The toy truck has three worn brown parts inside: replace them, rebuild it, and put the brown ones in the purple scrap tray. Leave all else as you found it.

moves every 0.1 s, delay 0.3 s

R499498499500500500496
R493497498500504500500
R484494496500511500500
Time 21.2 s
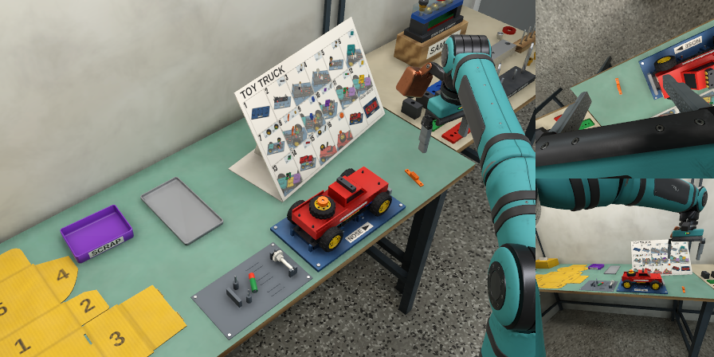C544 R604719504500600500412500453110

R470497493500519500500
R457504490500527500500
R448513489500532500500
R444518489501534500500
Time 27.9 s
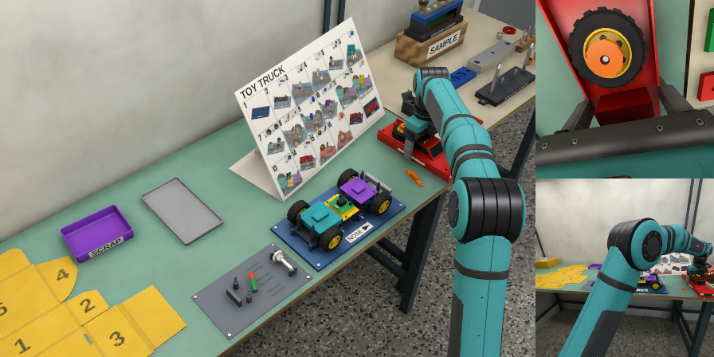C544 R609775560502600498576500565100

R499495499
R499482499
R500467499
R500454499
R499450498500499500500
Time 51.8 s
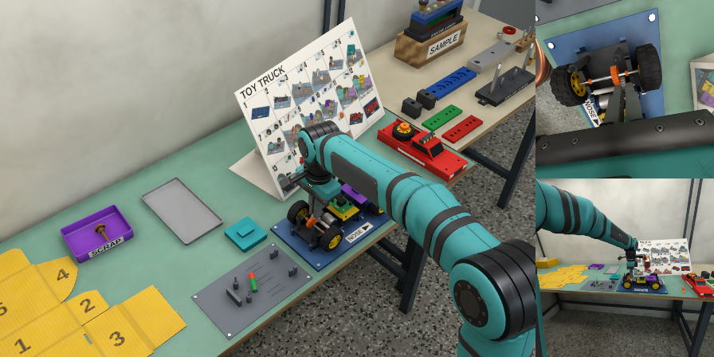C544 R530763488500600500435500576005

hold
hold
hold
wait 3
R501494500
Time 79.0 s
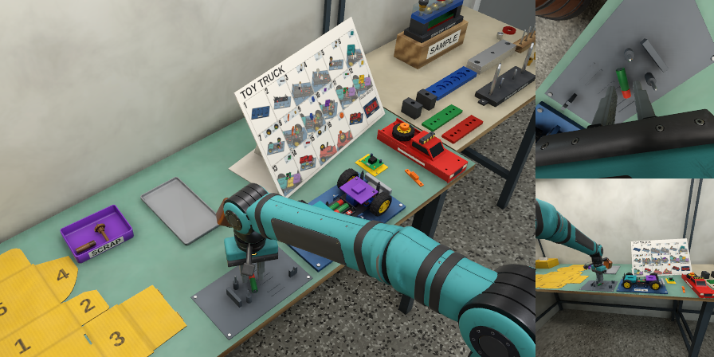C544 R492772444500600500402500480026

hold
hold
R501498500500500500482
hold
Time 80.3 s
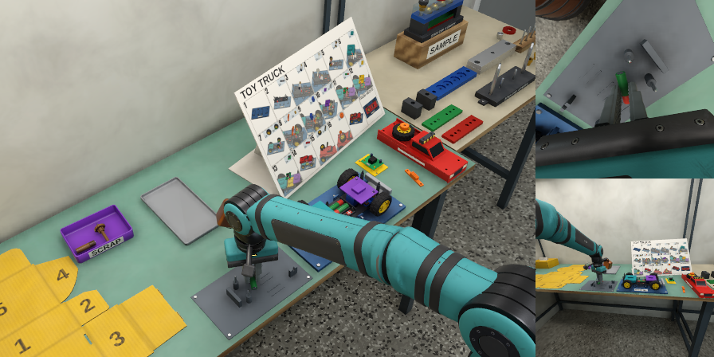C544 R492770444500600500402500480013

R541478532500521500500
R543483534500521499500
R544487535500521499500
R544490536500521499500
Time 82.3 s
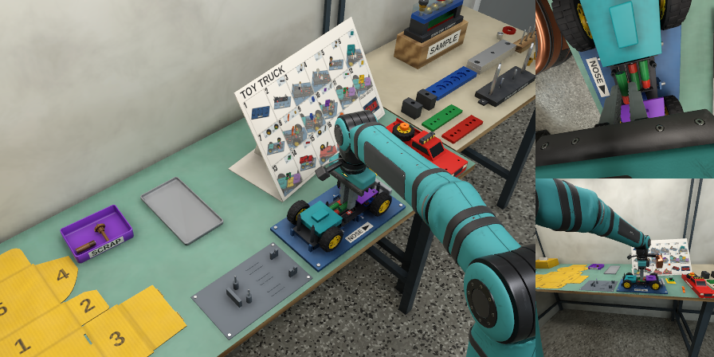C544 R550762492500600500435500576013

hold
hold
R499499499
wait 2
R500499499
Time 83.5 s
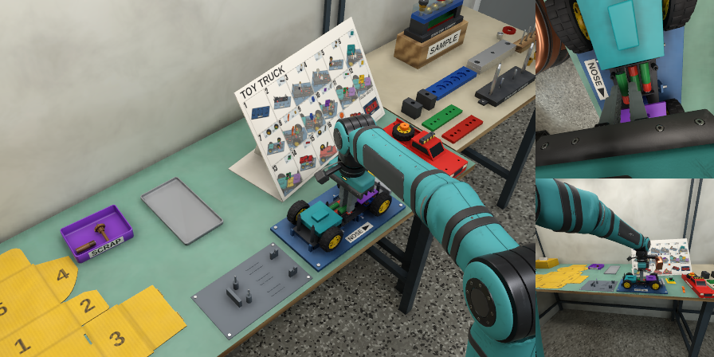C544 R550762492500600500435500576013

R501505499
R501501499500500500510
R500500499500500500507
hold
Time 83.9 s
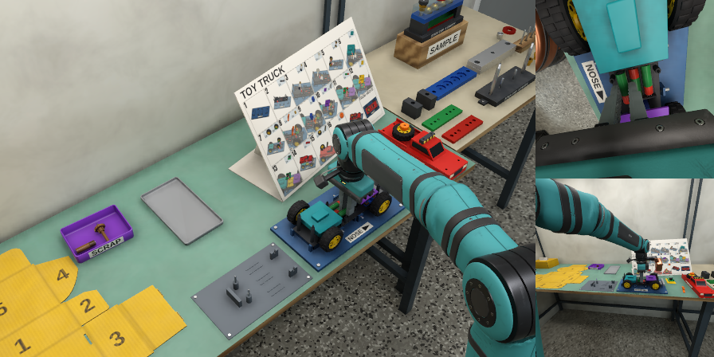C544 R550765492501600501435500576013

hold
R500497499
R499491499
R498485498499500501500
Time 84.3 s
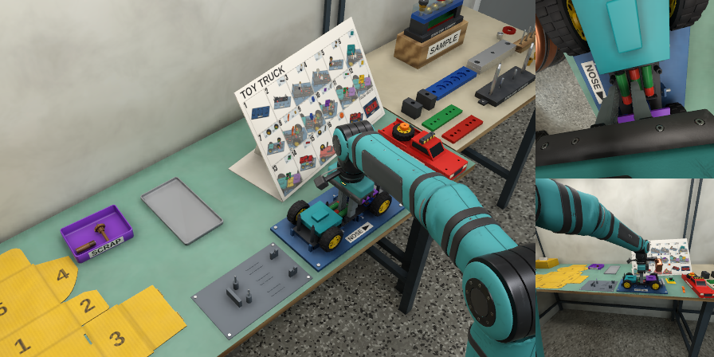C544 R550766492501600501435500576020

R498487498
R500493498
R500498499
R500499499500500500480
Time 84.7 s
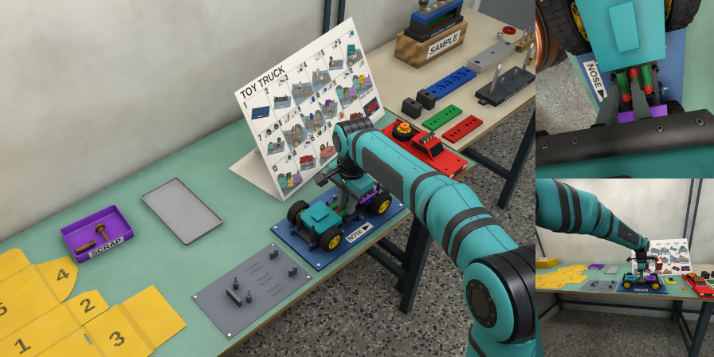C544 R550763492500600501435500576020

hold
R500499499
hold
R500499499
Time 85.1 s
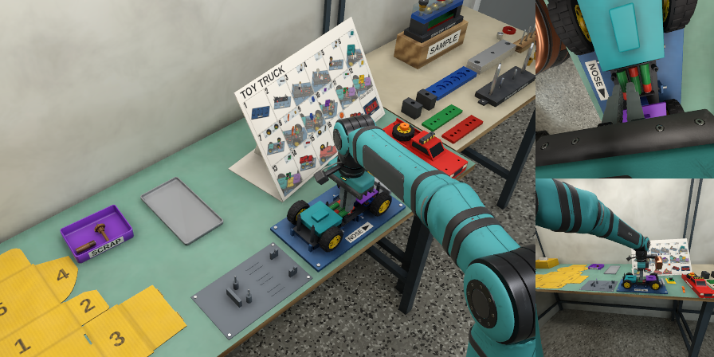C544 R550762492500600500435500576000

R500503499
R500507499
R500509499
R500510499
R500511499
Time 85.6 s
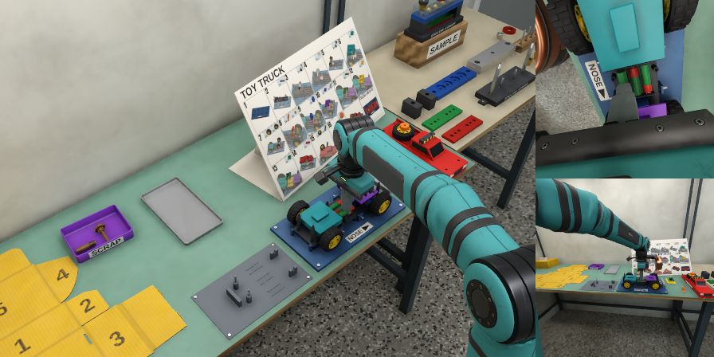C544 R550763492500600500435500576000

R500512499
R500509499
hold
hold
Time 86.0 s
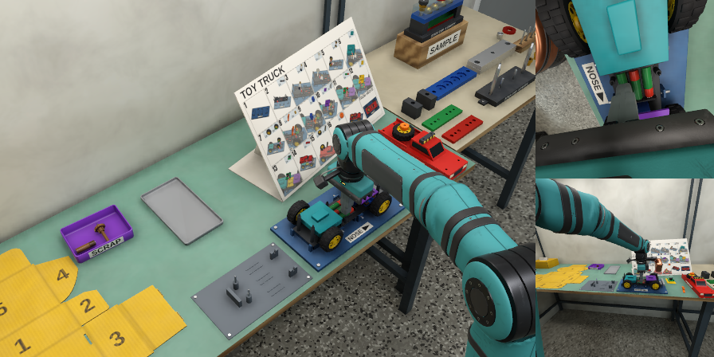C544 R549766492500600500435500576000

R501492499
R501478500
R502465503
R505463508500500501540
R512471524500500500540
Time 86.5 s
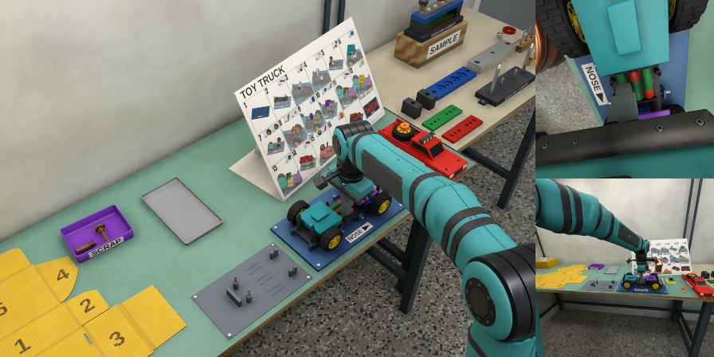C544 R550765492500600500435500576000

R519480541500500500540
R523488553500500500540
R525492556500500500540
R526495556500500500527
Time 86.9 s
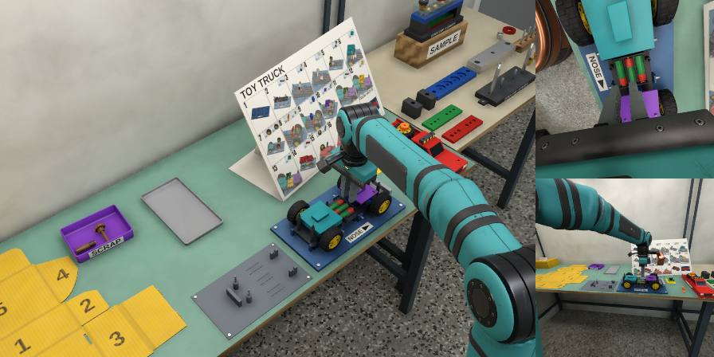C544 R552753497500600500435500576036

R526497556
R526501556
R525507556
R523517552
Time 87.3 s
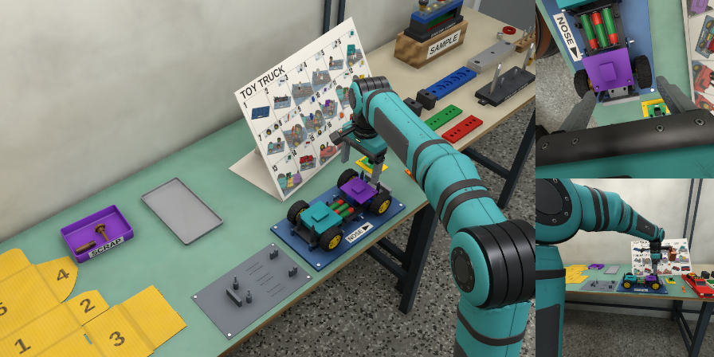C544 R560751516500600500435500576092

R521527546
R515533532
R509533518
R502522506
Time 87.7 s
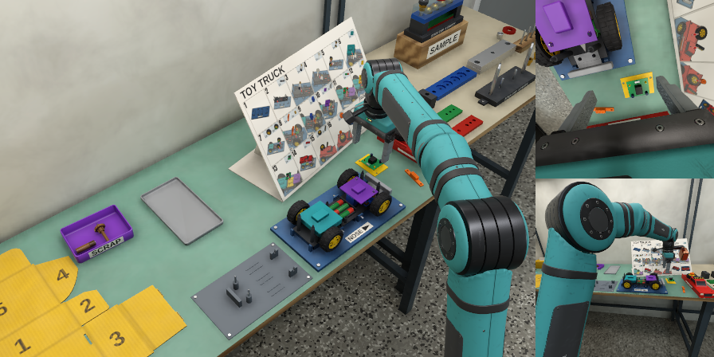C544 R570754537499600499435500576092

R500510501
hold
R500498499
hold
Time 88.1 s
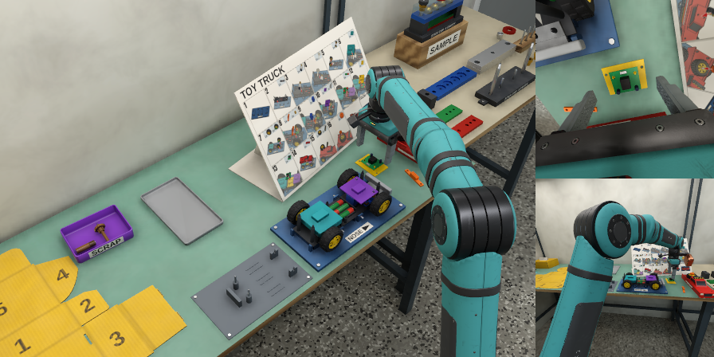C544 R574766546500600499435500576092

hold
hold
R499498498
R499497498
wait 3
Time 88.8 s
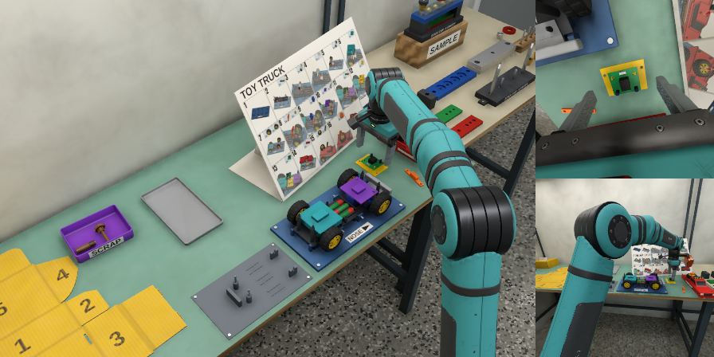C544 R574766546500600500435500576092

R500511499
R500522499
R500528499
R499523499
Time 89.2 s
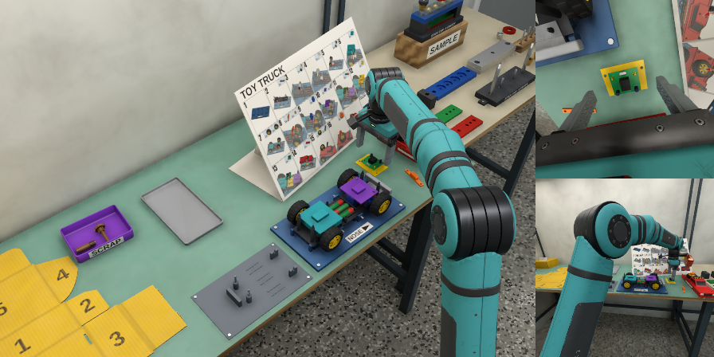C544 R574766546500600500435500576092

R499513499
R499505499
hold
R500499499500501500472
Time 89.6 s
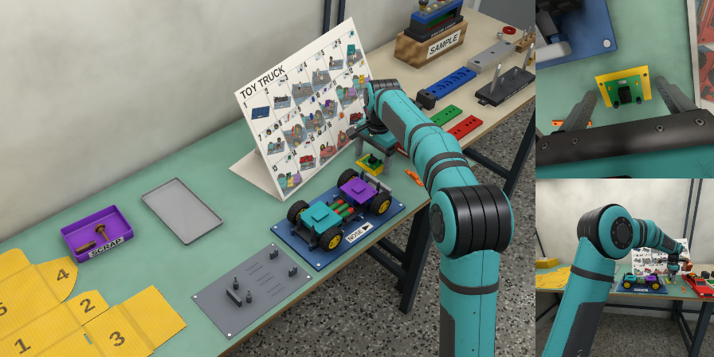C544 R574776546500600500435500576092

hold
hold
hold
R500497499
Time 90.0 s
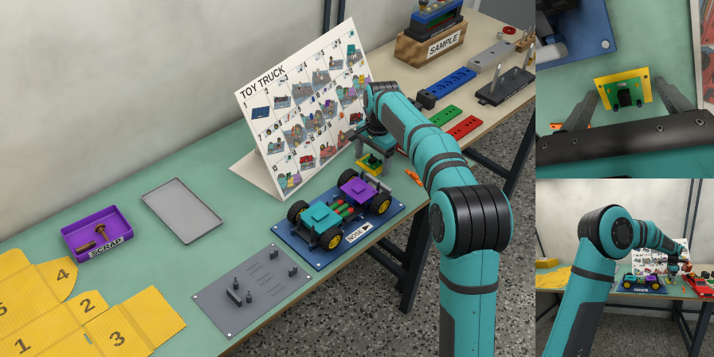C544 R574776546500600500435500576075

R500489499
R499478498
R497462494
R493451487
R488448476
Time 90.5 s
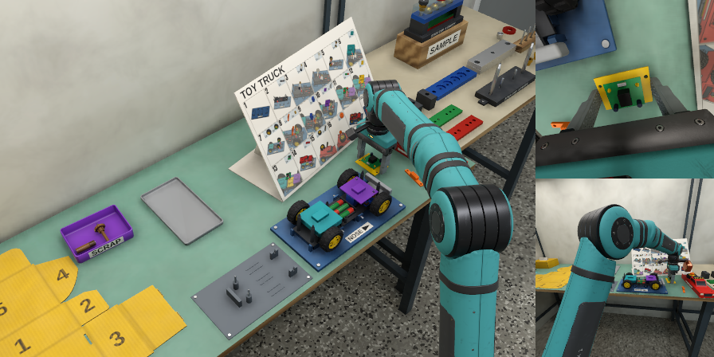C544 R574774546500600500436500576075

R482453465
R477466455
R473477450
R471488446
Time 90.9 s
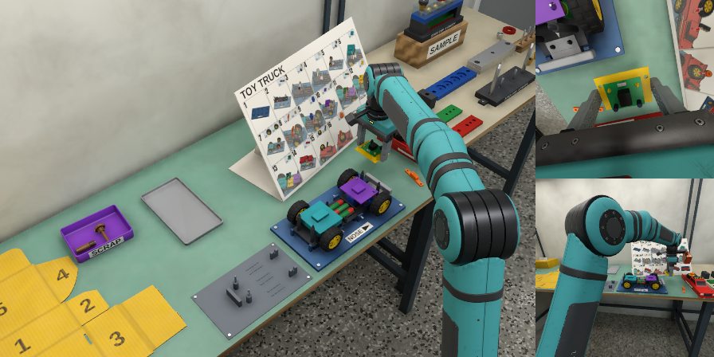C544 R570756539500600500435500576075

R471494445
R471499444
R471503445
R471507446
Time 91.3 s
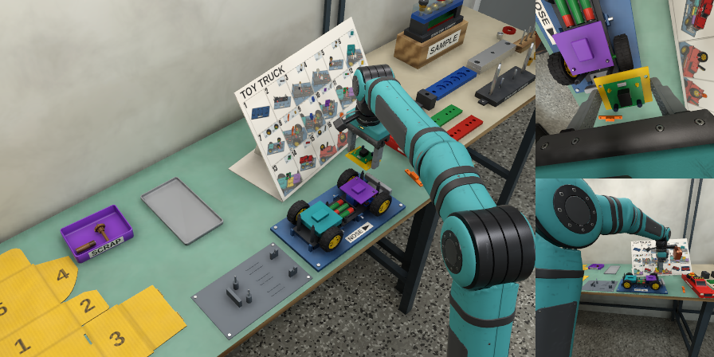C544 R560750520500600500436500576075

R473511450500499500500
R481514463
R489516478
R496512491
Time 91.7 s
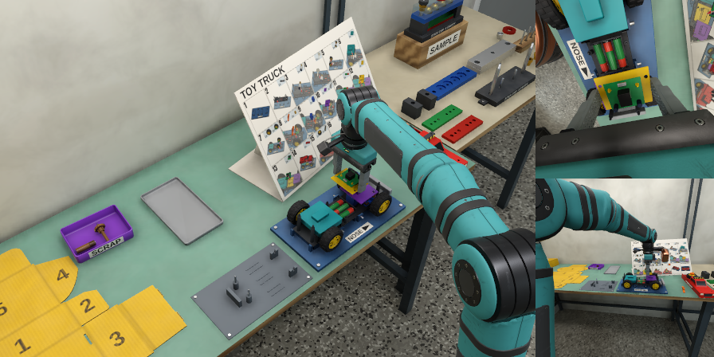C544 R550752503500600500436500576075

hold
hold
hold
R500499499
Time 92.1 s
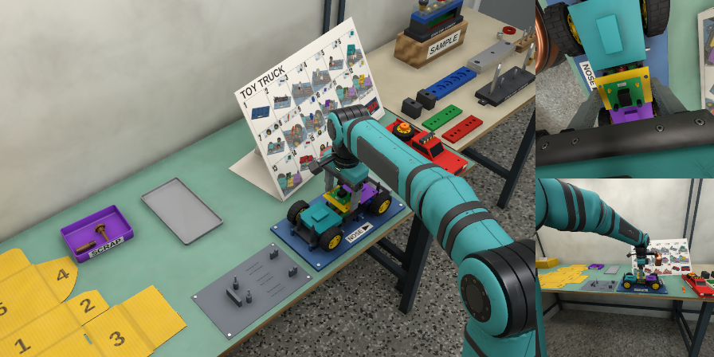C544 R546758495500600500435500576075

hold
hold
R500499500
R501499500
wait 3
R500505499
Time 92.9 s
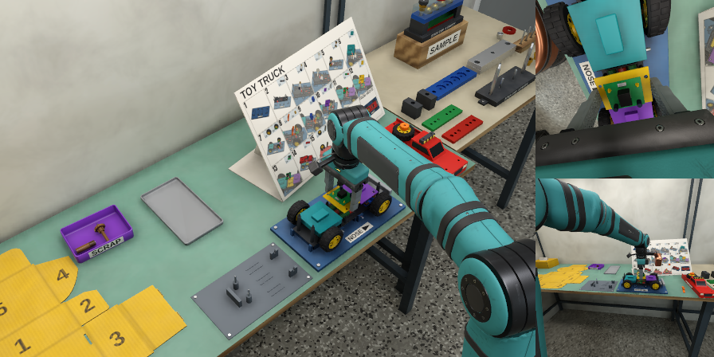C544 R546758495500600500435500576075

R500511499500501500500
R500515499
R500515499
R500514498
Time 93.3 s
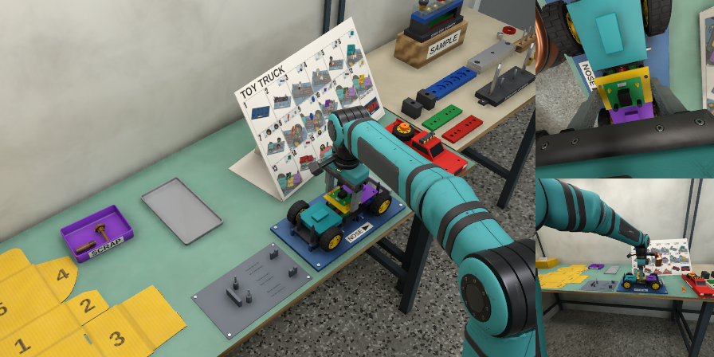C544 R547760495500600500435500576075

R500513499
R500512499
R500512499
R500513499
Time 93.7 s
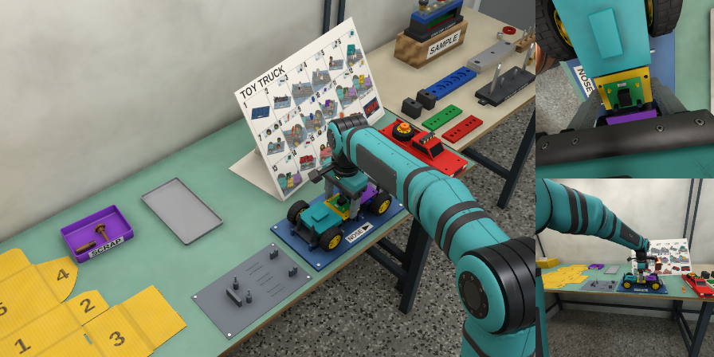C544 R546765495500600500436500576075

R500512499
R500505499
R500498499
R500497499
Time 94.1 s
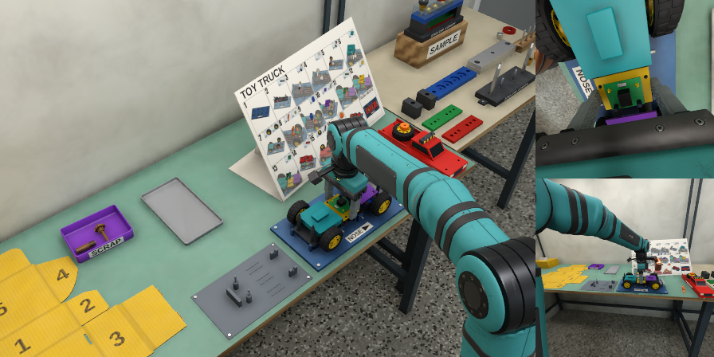C544 R546765495500600500436500576075

R500496499
hold
hold
R500496499500500500513
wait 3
R500491499
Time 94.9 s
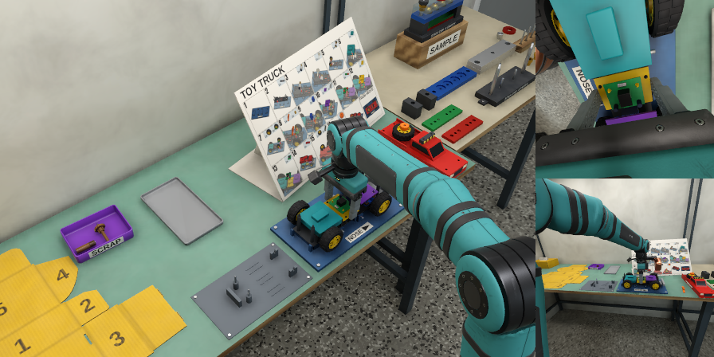C544 R546765495500600500436500576088

R500476499
R507467504
R518469514
R528482523500500500460
